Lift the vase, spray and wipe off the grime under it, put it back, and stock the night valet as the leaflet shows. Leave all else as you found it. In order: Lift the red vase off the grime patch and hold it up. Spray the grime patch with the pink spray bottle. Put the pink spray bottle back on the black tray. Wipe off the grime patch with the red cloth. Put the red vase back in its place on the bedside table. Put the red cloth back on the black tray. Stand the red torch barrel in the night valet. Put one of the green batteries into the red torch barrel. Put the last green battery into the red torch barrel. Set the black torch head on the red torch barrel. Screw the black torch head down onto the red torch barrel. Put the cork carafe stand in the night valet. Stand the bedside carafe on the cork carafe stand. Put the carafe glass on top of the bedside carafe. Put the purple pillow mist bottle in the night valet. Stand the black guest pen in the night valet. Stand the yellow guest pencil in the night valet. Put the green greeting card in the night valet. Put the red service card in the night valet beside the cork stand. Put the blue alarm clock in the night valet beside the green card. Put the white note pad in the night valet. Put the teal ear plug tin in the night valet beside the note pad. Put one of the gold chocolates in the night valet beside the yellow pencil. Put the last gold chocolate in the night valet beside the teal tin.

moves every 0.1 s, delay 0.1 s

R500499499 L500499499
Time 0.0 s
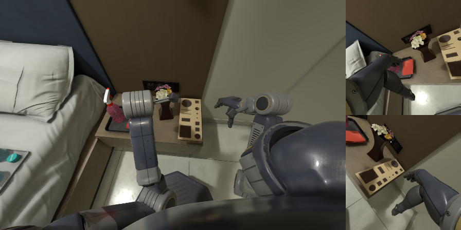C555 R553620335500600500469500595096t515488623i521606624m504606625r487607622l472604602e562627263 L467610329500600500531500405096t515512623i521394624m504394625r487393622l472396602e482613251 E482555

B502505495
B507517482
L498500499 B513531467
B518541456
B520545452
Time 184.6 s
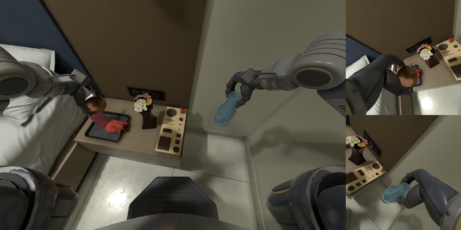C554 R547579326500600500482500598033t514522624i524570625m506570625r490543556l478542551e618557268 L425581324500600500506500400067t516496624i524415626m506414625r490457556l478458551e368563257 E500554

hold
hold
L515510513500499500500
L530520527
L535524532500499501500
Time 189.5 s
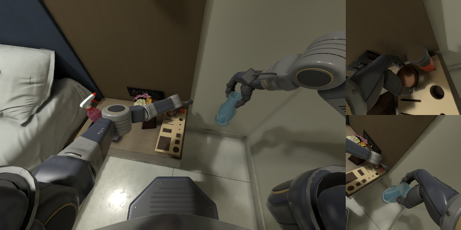C554 R547579326500600500482500598033t515522624i524570625m507570625r490543556l478542551e618556268 L491673386493600497517498401067t515497625i524415625m506414625r490457556l478458551e445590312 E500554

L501500499500500498500
L499501499500500496500
L497502499501500494500
L497502498502500494500
L498502498501500496500
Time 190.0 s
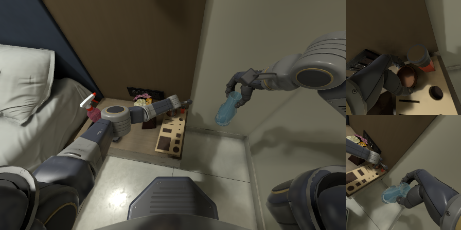C554 R547579326500600500482500598033t515522624i524570625m507570625r490543556l478542551e618556268 L492674386499600497517498401067t515497625i524415625m506414625r490457556l478458551e443592311 E500554

L499500499
hold
hold
L499502499
L499503499t501486500i499507500m500506500
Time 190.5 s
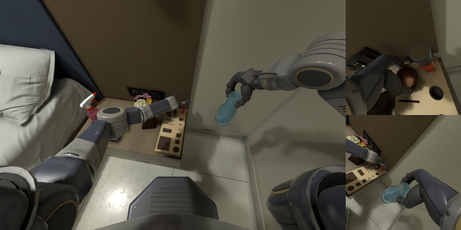C554 R547579326500600500482500598033t515522624i524570625m507570625r490543556l478542551e618557268 L491675386502600499517498401067t515497625i524415625m506415625r490457556l478458551e441592311 E500554

Lt500495500i500502500m500502500
Lt500501500i500499500m500499500
Lt500502500i500498500m500497500
Lt500502500i500496500m500496501
Lt500503500i500495500m500494501
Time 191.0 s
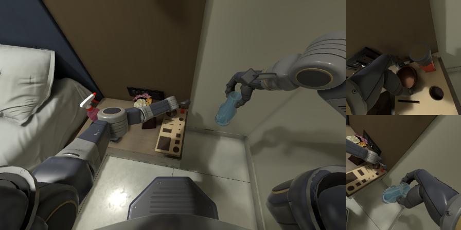C554 R547579326500600500482500598033t515522624i524570625m507570625r490543556l478542551e618557268 L491675386502600499517499401071t515500624i524414625m506414624r490457556l478458551e441592311 E500554

Lt500505500i500488500m500488501r500502504l501502504
Lt500503500i500489500m501486501r500501504l500501503
Lt500499500i500495500m501485501r500502507l501502506
Lt500498500m501487501l500500503
L498499499i500502500m501489500r500500504l500500503
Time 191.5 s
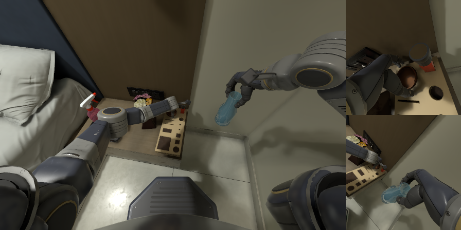C554 R547579326500600500482500598033t515522624i524570625m507570625r490543556l478542551e618557268 L491675387502600499517499401084t515503624i524403625m506405625r490459561l478460556e441592311 E500554

L498481499r500500502l500500502
L499460500m500500501r500500502e483482509
L499449500m499506500e482477510
L499448499m499507500r500500502l501500501e485478509
L499449499m500505500e487479507
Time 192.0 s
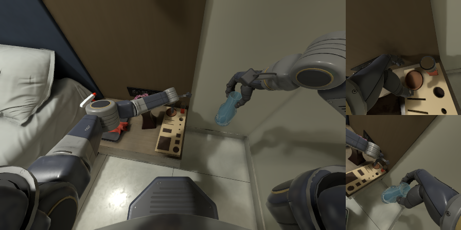C554 R547579326500600500482500598033t515522624i524570625m507570625r490543556l478542551e618557268 L491658386502600499517498401085t515502624i524404625m506400625r490460565l478460558e434586314 E500554

L498450497e488480506
L491454489e479483502
L483459480e470485498
L478464474500501500500e465487494
R497500501 L475468470e464489491
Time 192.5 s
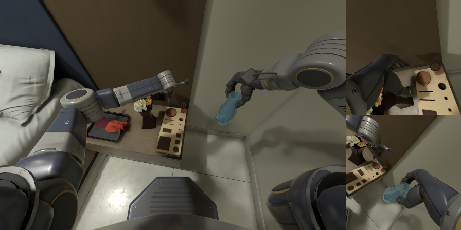C554 R547579326500600500482500598033t515522624i524570625m507570625r490543556l478542551e618557268 L486632380502600499517498401083t515502624i524404625m507404626r490459566l479460559e422576315 E500554

R485509513501500499500 L473471469500502501500e464490488
R473519526 L473471469e465490486
R467523531502500499500 L473471469499501500500e468489485
R466523531 L473470468499501500500e470488484
R467523531502500499500 L474470468e472488483
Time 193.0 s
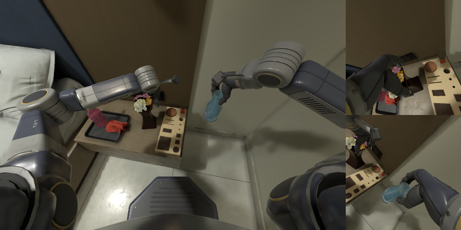C554 R536588338501600501482499598033t515522624i524570625m507570625r490543556l478542551e613556280 L471616363501600499514499401083t515502624i524404625m507404626r490459566l479460559e403570308 E500554

R467523531502500499500 L474470468500501500500e473488481
R467523532503501499500 L474470468500502500500e472488478
R467523532 L474470469e474488477
R467523531502500500500 L474470469499501500500
R467523531502500500500 L474470468499501500500
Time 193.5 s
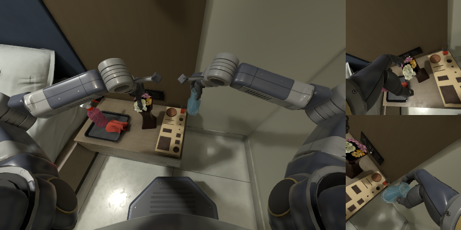C554 R518601356503600504483497598033t515522624i524570625m507570625r490543556l478542551e597559300 L457599346501600500512500401083t515502624i524404625m507404626r490459566l479460559e387563297 E500554

R467523532503500499500 L474470469500502500500
R468523532 L474470469
R468523531502500500500e463509519 L474470469500501501500e482489468
R468524531502500500500e463508516 L477472471
R470525530503501499500 L486482482499501500500
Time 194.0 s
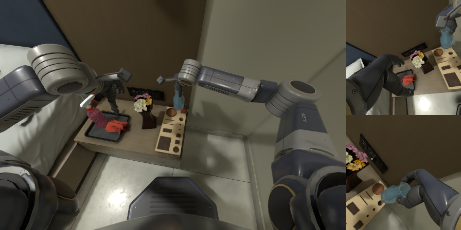C554 R500615373504600506482494598033t515522624i524570625m507570625r490543556l478542551e578565313 L442583329500600501509501400083t515502624i524404625m507404626r490459566l479460559e375558280 E500554

R473528526 L496493494
R483531517502500500500
R494532507
R499533502e493515498
R500531500e494513498
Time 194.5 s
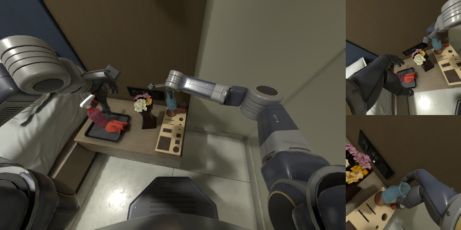C554 R490632383505600508483493598033t515522624i524570625m507570625r490543556l478542551e563573317 L440580326500600500509500400083t515502624i524404625m507404626r490459566l479460559e373556275 E500554

R501520499
R501507499t504531490
R501501499
hold
hold
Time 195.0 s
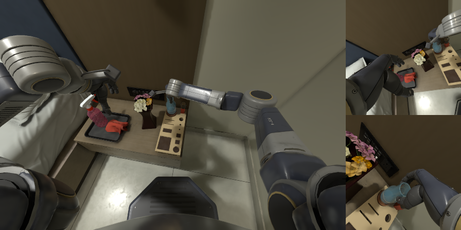C554 R490640383505599509483492598033t516522624i524570625m507570625r490543556l478542551e561577316 L440580326500600500509500400083t515502624i524404625m507404626r490459566l479460559e373556276 E500554

hold
hold
hold
hold
hold
L501499499
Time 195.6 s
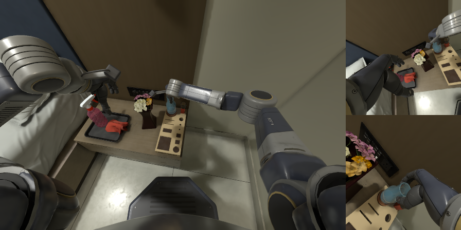C554 R490640383505599509483492598033t516522624i524570625m507570625r490543556l478542551e561577316 L440580326500600500509500400083t515502624i524404625m507404626r490459566l479460559e373556276 E500554

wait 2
R501501499
R502503499499500500500
R502504499
R500503499
R499501497
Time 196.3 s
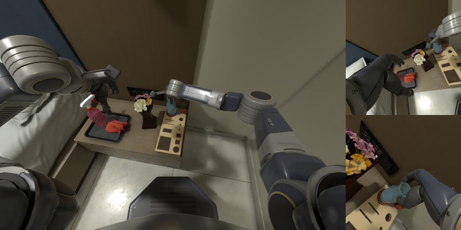C554 R491641383505600508483493598033t516522624i524570625m507570625r490543556l478542551e561578316 L440580326500600500509500400083t515502624i524404625m507404626r490459566l479460559e373556276 E500554

R499500497
R501500500499500501500
R503500503497500502500t502531490m500486495
R505501506495500504500
R506502508495500504500
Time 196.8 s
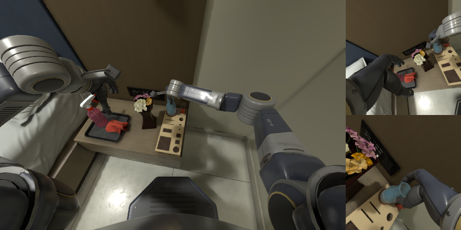C554 R491643383504600506483495598033t516522624i524570625m507570625r490543556l478542551e561578315 L440580326500600500509500400083t515502624i524404625m507404626r490459566l479460559e373556276 E500554

R505501505497500503500
R502499501499500501500
R501498499
hold
hold
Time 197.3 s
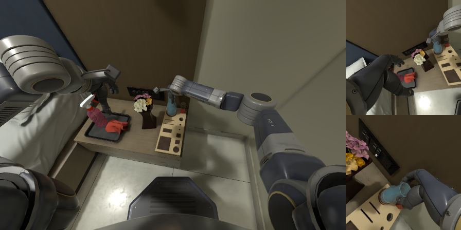C554 R492643385500600500483500599033t515522624i524570625m507570625r490543556l478542551e562579315 L440580326500600500509500400083t515502624i524404625m507404626r490459566l479460559e373556276 E500554

hold
R500502499
R500505499t502524494i498487497m499489497
R501504499t500508499i499496499m500496499
Rt500499500i500501500m500501500
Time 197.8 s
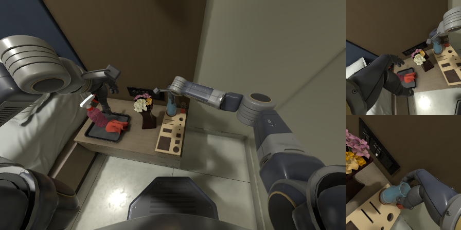C554 R492645385500600500483500599033t515522624i524570625m507570625r490543556l478542551e561580315 L440580326500600500509500400083t515502624i524404625m507404626r490459566l479460559e373556276 E500554

Rt500498500i500502500m500502500
Rt500497500i500503500m500503500
R500500500t500497500i500504500m500504500
Rt500493500i500508500m500508500r500498504l500500503
Rt500495500i500506500m500506500l500499503
